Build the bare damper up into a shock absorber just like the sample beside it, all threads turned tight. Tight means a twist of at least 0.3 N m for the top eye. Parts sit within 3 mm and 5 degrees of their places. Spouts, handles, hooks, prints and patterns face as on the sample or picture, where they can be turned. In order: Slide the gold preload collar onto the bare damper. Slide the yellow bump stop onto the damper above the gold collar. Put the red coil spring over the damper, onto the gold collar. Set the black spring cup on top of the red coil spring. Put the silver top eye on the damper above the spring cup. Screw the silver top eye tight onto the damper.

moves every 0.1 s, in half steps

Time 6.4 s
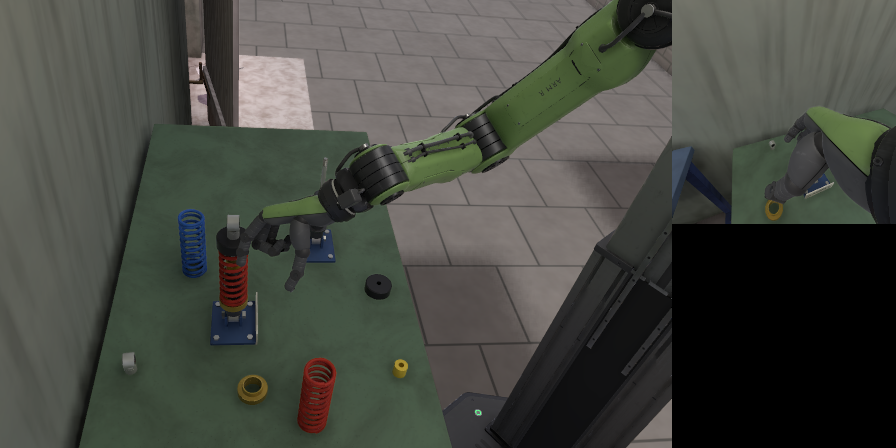C540 R487648400474584453413501549048t515504624i515590625m506543574r490540566e574621462

R501542498e500542500
R501542498e500542500
R500542500e500542500
R500544500e500542500
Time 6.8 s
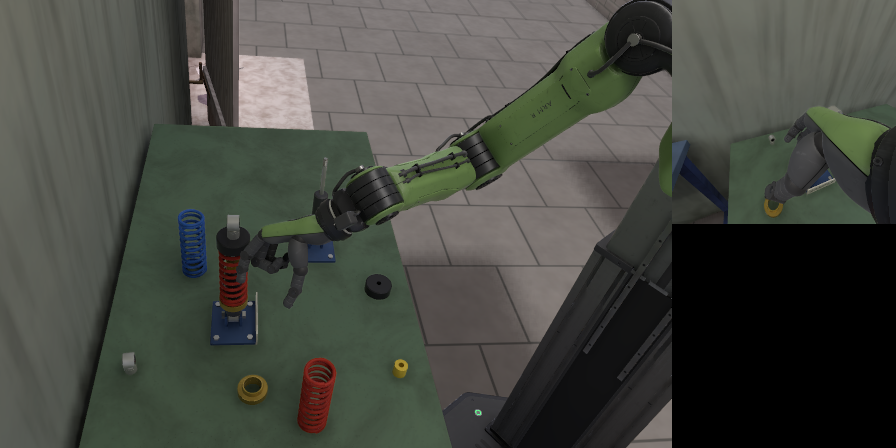C540 R487657400474584453413501549048t515504624i515590625m506543574r490540566e574631462

R500542500e499542502
R501542498e500542500
R501542498e500542500
R500542500e500542500
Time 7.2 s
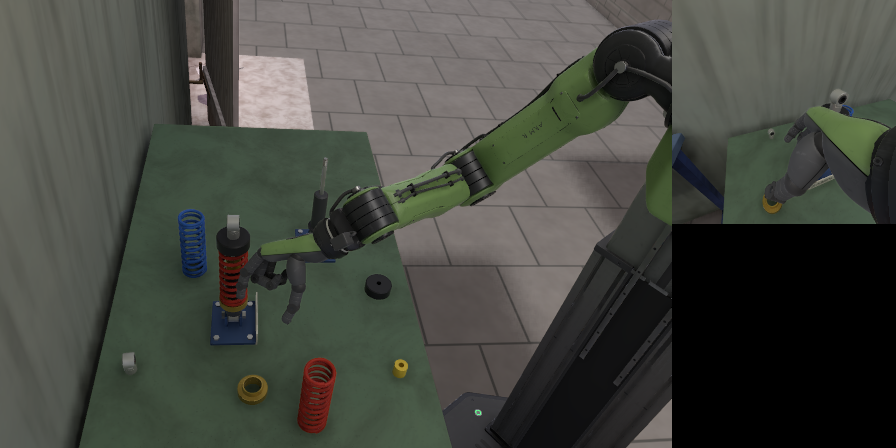C540 R487667400474584453413501549048t515504624i515590625m506543574r490540566e574640462

R502542501e501542502
R502544501e502542501
R500542500e500542500
R501542498e500542500
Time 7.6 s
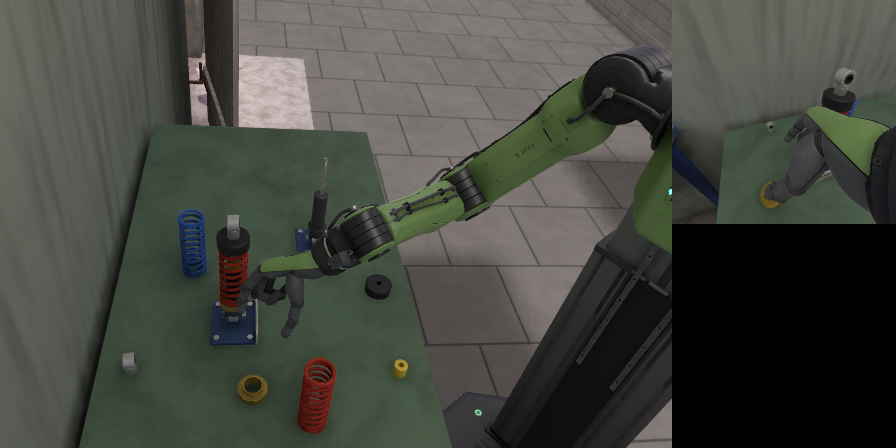C540 R487676400474584453413501549048t515504624i515590625m506543574r490540566e574650462

R501542498e500542500
R500542500e500542500
R500544500e500542500
R500542500e500542500
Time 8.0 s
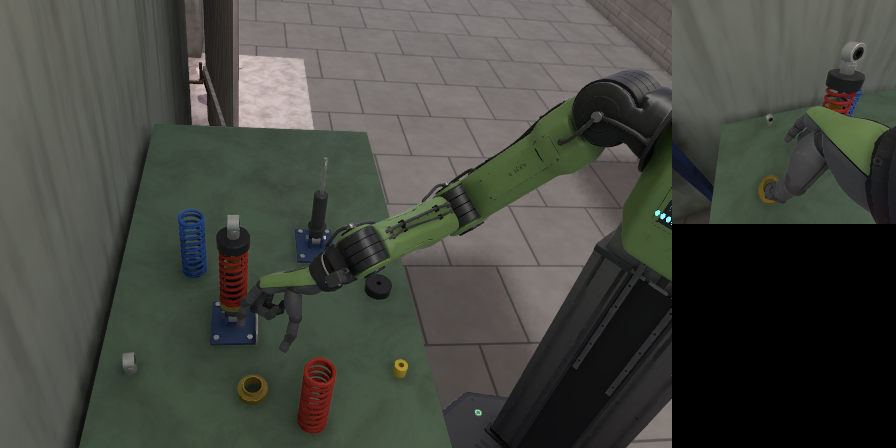C540 R487686400474584453413501549048t515504624i515590625m506543574r490540566e574659462

R501540498e500542500
R500542500e500542500
R500544500e500542500
R500544500e500542500
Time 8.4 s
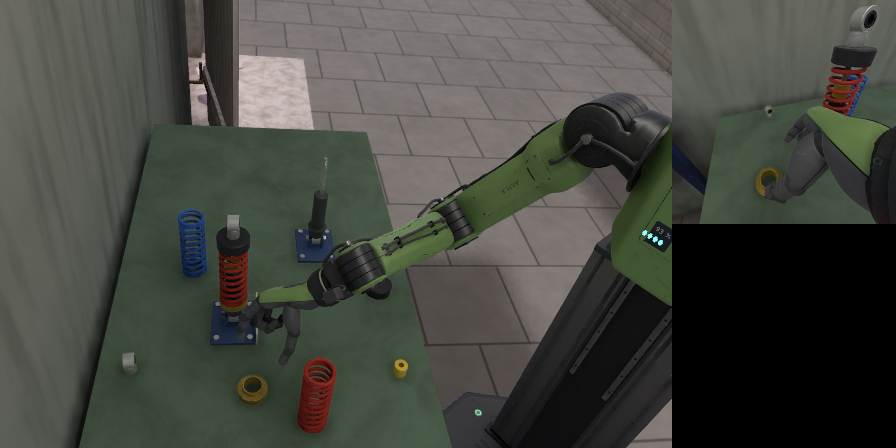C540 R487695400474584453413501549048t515504624i515590625m506543574r490540566e574669462

R501542498e500542500
R501536498e499542502
R500528500e498540501
R500520500e498528501
